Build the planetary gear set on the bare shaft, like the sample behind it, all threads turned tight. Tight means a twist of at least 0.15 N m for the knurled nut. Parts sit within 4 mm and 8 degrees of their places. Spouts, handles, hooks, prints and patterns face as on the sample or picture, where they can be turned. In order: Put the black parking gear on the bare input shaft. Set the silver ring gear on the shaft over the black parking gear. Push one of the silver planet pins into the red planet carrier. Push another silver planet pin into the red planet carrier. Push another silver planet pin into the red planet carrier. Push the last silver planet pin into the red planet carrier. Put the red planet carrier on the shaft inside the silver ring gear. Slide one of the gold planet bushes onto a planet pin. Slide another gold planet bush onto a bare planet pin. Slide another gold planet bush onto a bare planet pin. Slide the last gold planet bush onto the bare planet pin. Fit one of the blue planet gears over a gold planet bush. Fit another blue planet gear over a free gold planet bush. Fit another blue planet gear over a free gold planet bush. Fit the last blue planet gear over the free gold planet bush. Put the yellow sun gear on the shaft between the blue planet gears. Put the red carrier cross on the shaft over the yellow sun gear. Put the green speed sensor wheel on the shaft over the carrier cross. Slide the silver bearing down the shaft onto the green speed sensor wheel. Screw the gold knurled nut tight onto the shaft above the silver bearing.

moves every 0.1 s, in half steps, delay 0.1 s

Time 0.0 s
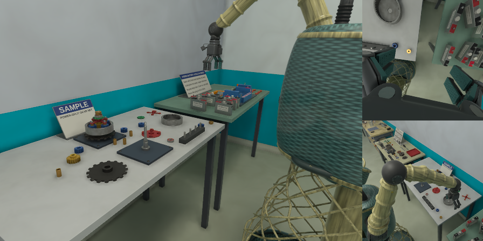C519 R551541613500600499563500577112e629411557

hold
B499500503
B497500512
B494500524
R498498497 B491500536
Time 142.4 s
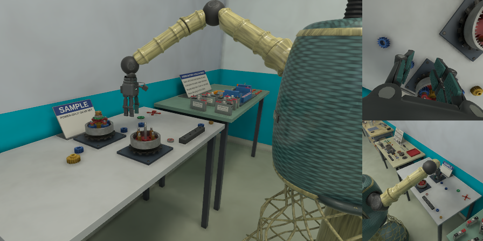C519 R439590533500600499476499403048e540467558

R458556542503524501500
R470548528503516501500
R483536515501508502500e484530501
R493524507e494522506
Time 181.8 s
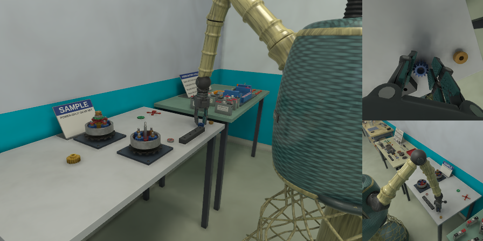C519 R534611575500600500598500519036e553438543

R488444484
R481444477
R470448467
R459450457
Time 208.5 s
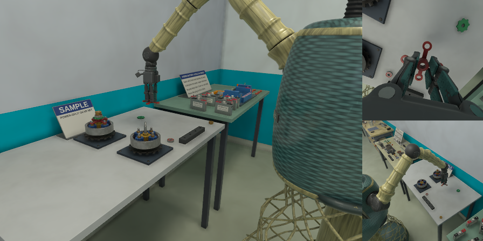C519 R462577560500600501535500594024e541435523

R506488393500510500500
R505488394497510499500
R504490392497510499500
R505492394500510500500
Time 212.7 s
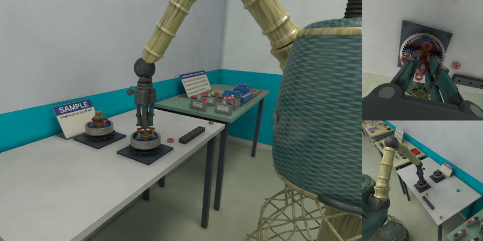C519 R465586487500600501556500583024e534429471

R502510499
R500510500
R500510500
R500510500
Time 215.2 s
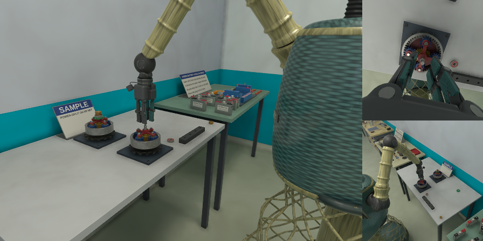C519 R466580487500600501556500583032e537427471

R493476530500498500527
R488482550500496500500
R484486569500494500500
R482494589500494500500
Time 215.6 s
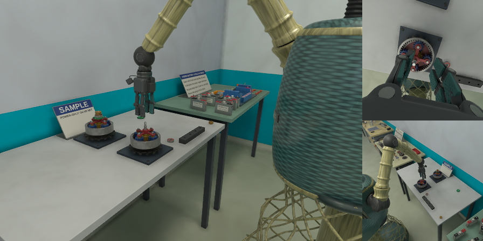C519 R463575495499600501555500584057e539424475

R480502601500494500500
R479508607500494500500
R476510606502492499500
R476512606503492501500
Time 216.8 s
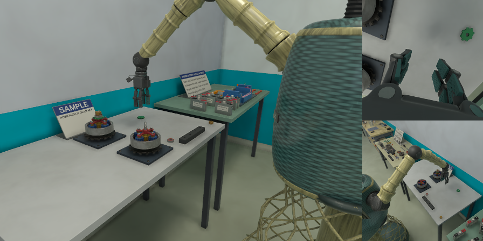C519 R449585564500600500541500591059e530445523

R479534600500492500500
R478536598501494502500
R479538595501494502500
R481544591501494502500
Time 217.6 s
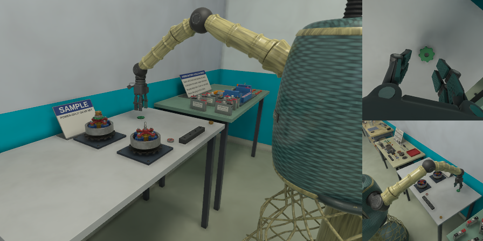C519 R440603603500600499532501595059e525476548

R495520508
R498510501
hold
R501498497
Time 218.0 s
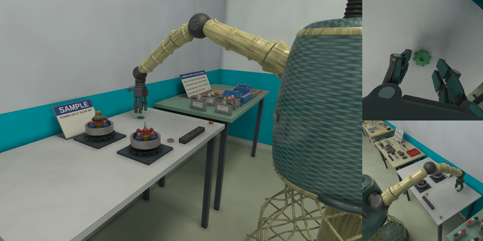C519 R440607605500600500531500595059e523482550

hold
hold
hold
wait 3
R501506497
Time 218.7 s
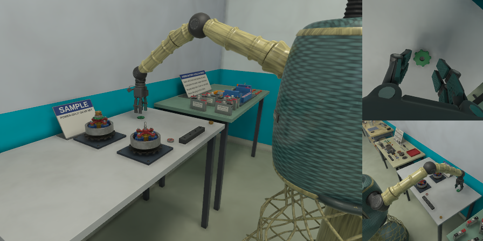C519 R440607605500600500531500595059e524482550

R501518497
R499532498
R499540498
R502536499
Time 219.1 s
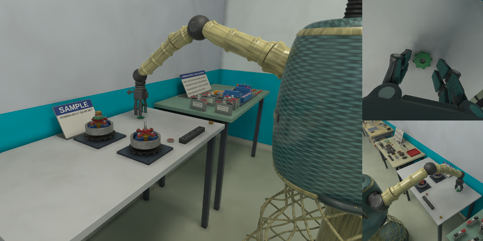C519 R439612605500600500531500595059e523484550

R500522500
R501510497
R501502497
hold
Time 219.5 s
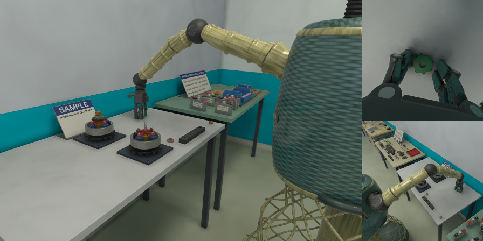C519 R440617605500600500531500595059e521488550

R500498500500500500460
R500498500500500500460
R501498497500500500460
R501498497500500500460
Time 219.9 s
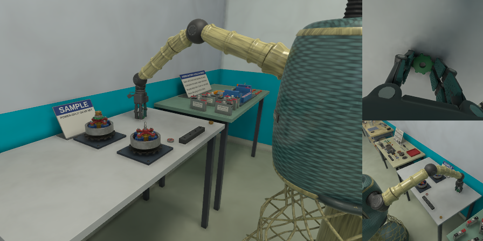C519 R440617605500600500531500595048e521489550

R499498498500500500490
R500498500500500500490
R502498499500500500490
hold
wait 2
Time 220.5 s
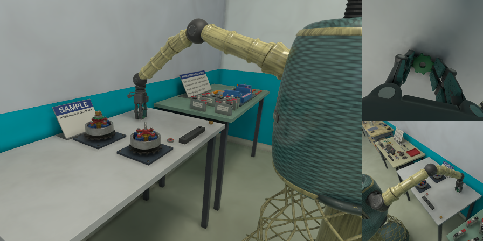C519 R440617605500600500531500595047e521488550

R499498498
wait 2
R500488500
R501476497
R501458494
R503444489
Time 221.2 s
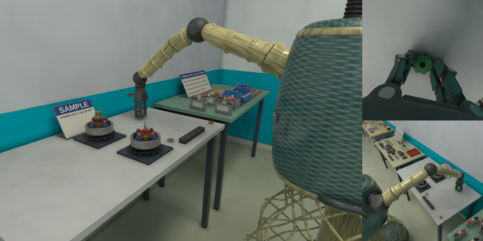C519 R440614605500600500531500595047e522487550

R505436478
R508436464
R512438450499498498500
R513440438499496498500
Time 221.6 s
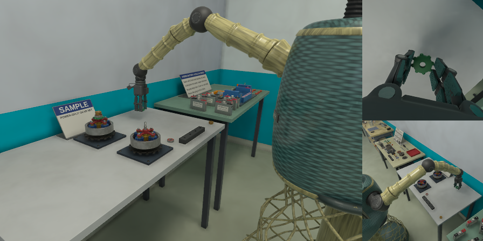C519 R441601599500600500531500595047e525475547

R515442422
R518446411500496500500
R520450403
R521456400499496498500
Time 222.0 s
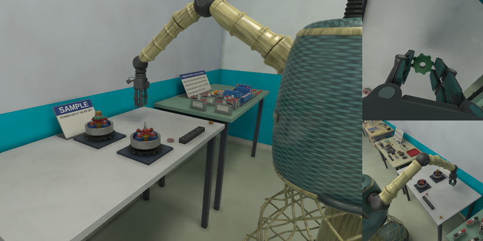C519 R445589582499600500528500596047e529459538

R521462400499496498500
R522468399499496498500
R523472396499496498500
R522474395499496498500
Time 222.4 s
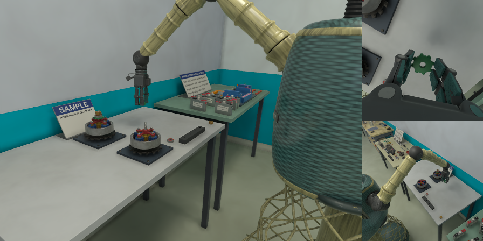C519 R450581560500600500525500597047e532445526

R520476396498496501500
R520480396498496501500
R521482397499496498500
R522484395499496498500
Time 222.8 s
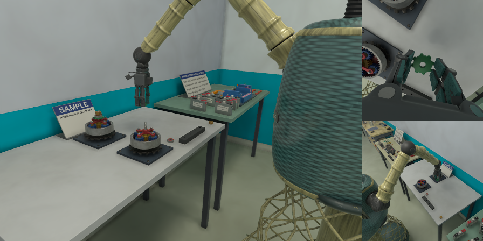C519 R454577538499600500523500597047e536435513

R521486393499496498500
R522490395499496498500
R520494396500494500500
R520496396
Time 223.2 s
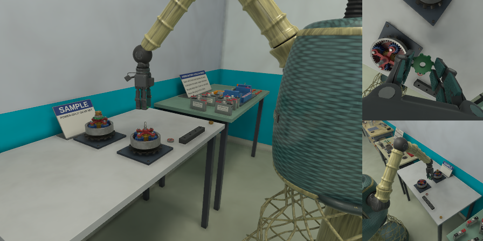C519 R459574514500600500519499598047e538428498

R521500400497496499500
R521504405497496499500
R516510424
R512512443500498500500
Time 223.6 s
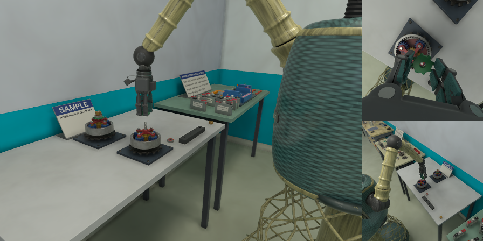C519 R464575493500600500517500599047e540424485

R507514463
R503512482
hold
hold
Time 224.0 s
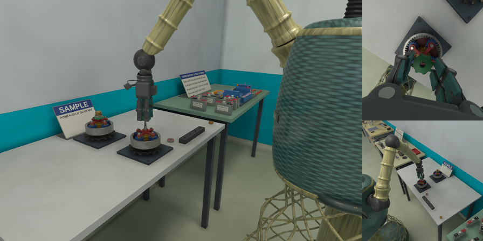C519 R465578486500600500516500599047e539425480

hold
hold
R500502500
R500506500
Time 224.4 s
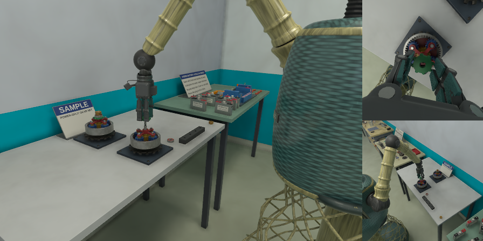C519 R465578486500600500516500599047e539425480

R502508499
R502508499501498502500
R502510499
R500510500
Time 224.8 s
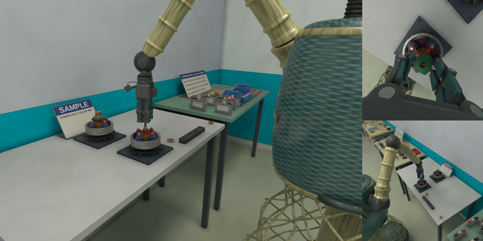C519 R465580486499600500515500599047e538425480

R500510500
R500510500
R502510499
R502510499
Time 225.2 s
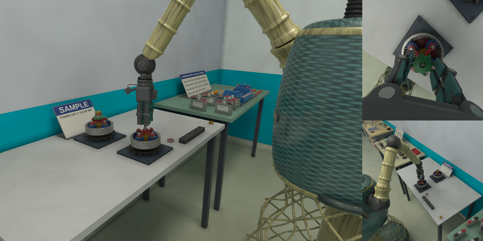C519 R466582487499600500515500599047e537427480

R500510500
R500510500
R500510500
R502510499
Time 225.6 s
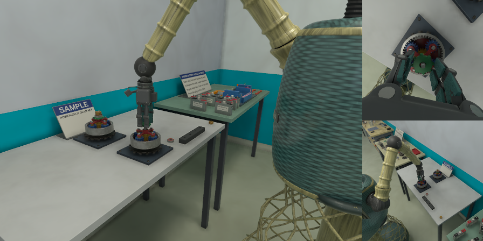C519 R466585487499600500515500599047e535428480

R502510499
R502510499
R502512499
R502510499
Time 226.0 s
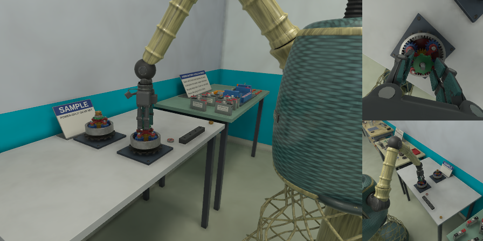C519 R466587487499600501515499599047e534429480

R501510497
R501508497
R502506499
hold
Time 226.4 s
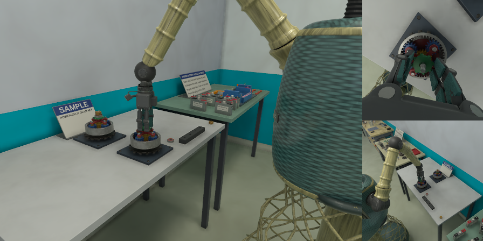C519 R466589487499600501515499599047e532431480

hold
R500498500
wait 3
R500500500500500500510
R500500500500500500508
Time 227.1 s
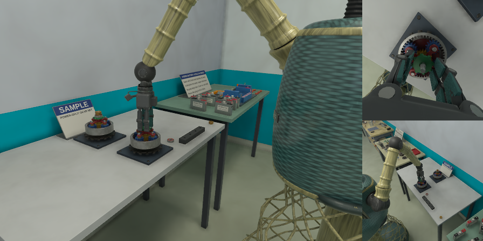C519 R466589487499600500515500599047e532431480

hold
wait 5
R502500499
hold
hold
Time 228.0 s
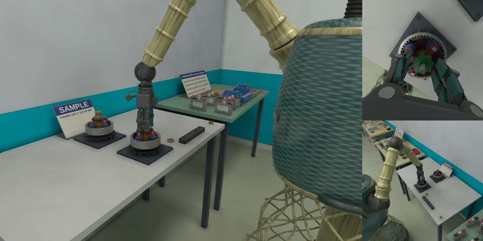C519 R466589487499600500515500599055e532431481

R500490500
R500480500
R502460499
R502446499
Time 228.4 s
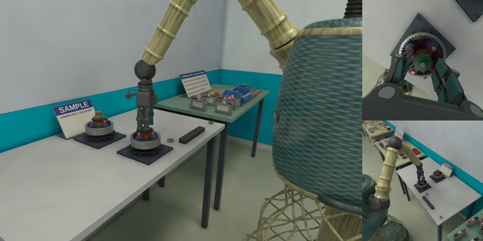C519 R466586487499600500515500599055e533430480

R504448502
R507458507500500500492
R514470515
R520476525
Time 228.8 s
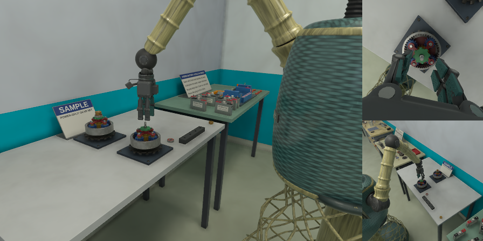C519 R467576488499600500515500599048e540424480

R531484535500502500500
R538492542
R545506550
R548518555
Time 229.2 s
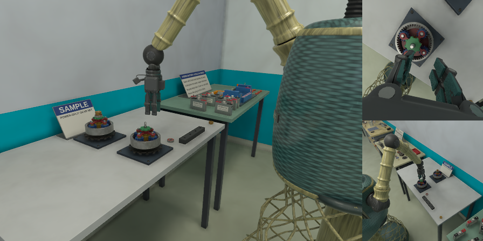C519 R474573496499600500516500599047e546420485

R550532558499502498500
R549544557
R543554551
R539562544
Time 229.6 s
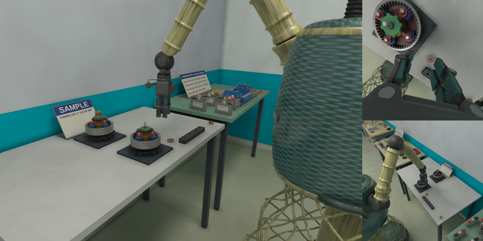C519 R485581509500600499517501599047e547420496

R534570536
R527572528502502499500
R519572519
R511568510
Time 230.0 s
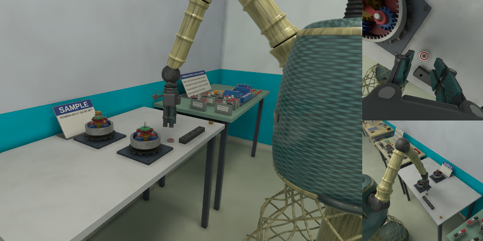C519 R491597516500600500517500598047e540428504

R505550504
R501530502
R500512500
hold
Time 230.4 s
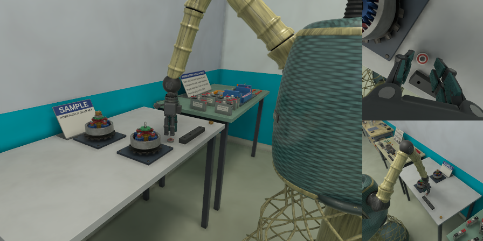C519 R492606517500600500517500598047e533435506

hold
R502508499
R502520499
R500534500
R500540500
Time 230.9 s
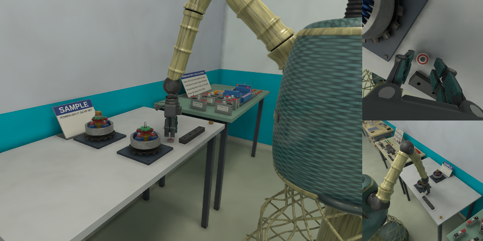C519 R493609517500600500517500598047e531437507

R500536500
R500524500
R501510497
R501502497
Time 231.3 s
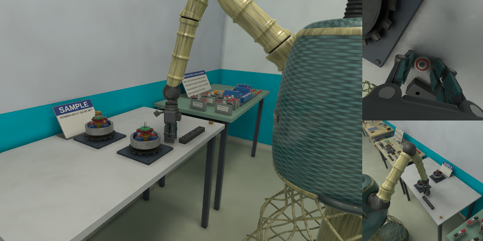C519 R492616518500600500517500598047e526443508

hold
R500500500500500500460
R500500500500500500460
R502500499500500500460
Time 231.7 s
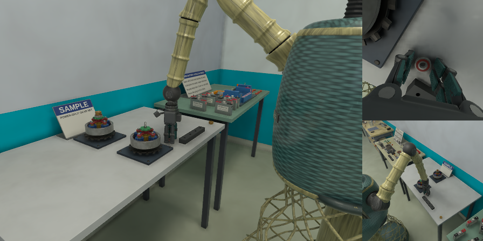C519 R492616517500600500517500598047e526443508

R502498499500500500466
hold
hold
R500500500
hold
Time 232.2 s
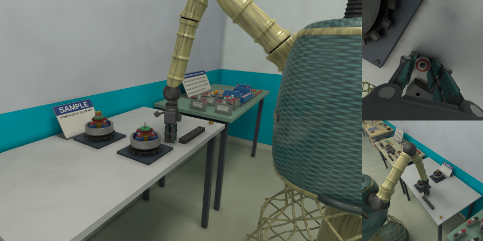C519 R492616517500600500517500598034e526443508

hold
R500490500
R500476500
R501456497
R497438495
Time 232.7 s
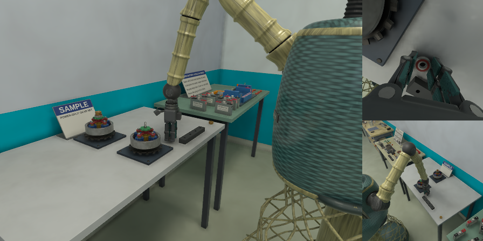C519 R492613517500600500517500598034e527441508

R491422489
R485414483
R480414475
R472418466
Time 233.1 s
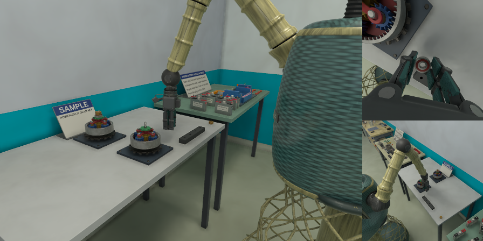C519 R490596515500600500517500598034e537430503

R463426459
R458434455
R454442448
R452452445
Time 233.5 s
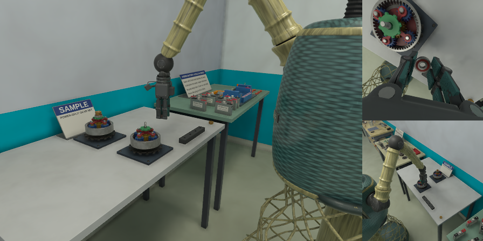C519 R482580505500600500517500598034e545421494

R450464442
R452478445
R456490452
R463502459
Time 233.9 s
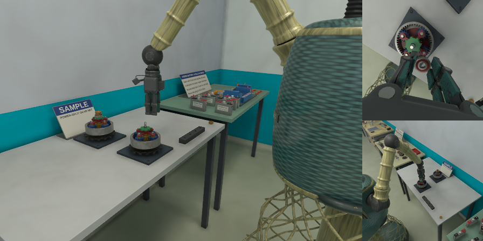C519 R471573493500600500517500598034e545420484

R474512469
R482518478
R490518487
R496518493
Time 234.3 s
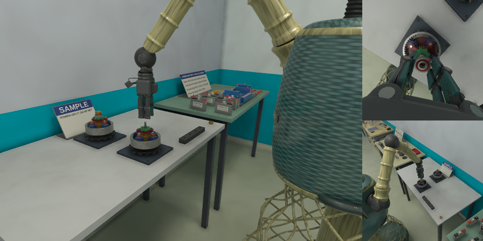C519 R466576487500600500517500598034e541423480

R498512497
hold
R500498500
hold
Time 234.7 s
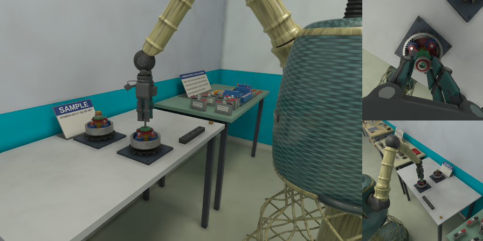C519 R466578487500600500517500598034e539425480

hold
R500504500
R500508500
R500510500501500502500
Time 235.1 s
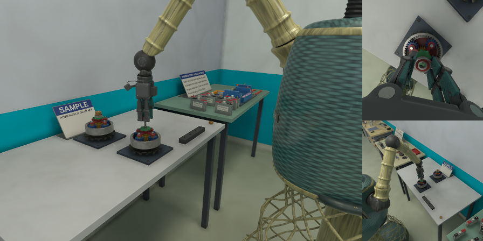C519 R466579487500600500517500598034e539425480

R500510500
R502510499
R502510499
R500512500
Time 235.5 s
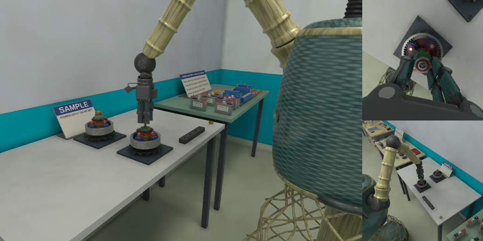C519 R466581487499600500517500598034e537426479

R500512500
R500510500
R500510500
R500512500
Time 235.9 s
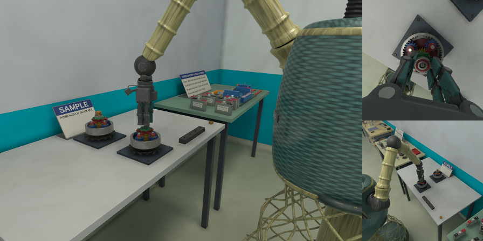C519 R466584487499600500517500598034e536427480

R499512498
R500500500
hold
R502500499
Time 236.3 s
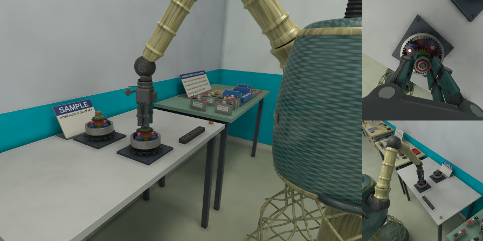C519 R465584487499600500517500598034e535428480

hold
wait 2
R500500500500500500510
R502500499500500500507
hold
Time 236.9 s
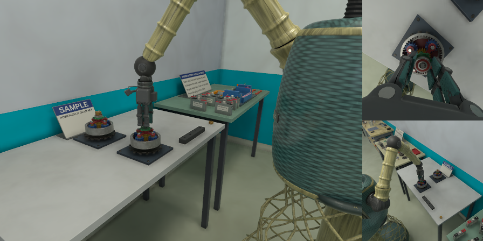C519 R465584487499600500517500598040e535428480

hold
hold
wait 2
R500494500
R500488500
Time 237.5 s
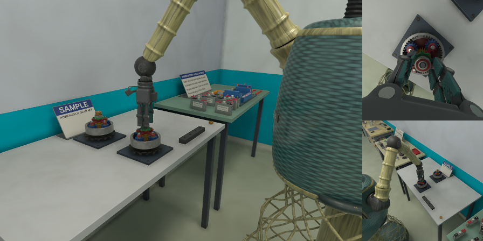C519 R466584487499600500517500598041e535428480

R500484500
R500486500500500500474
R499492498
R497498499
